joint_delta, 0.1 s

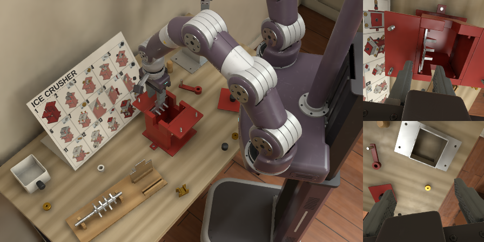R joints 43 18 16 109 0 37 -43, 322 -434 272, 0 0 -100, 0 -100 0, 94. L joints -32 37 20 86 1 38 -90, 431 -45 200, -1 0 -100, -85 52 1, 35. Torso joints 828. Base. Camera 186 820 1364, 10 -55 -83, -98 -18 0

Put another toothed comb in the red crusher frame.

R499500500500499500501500 L557456510542498494409516 B500500500
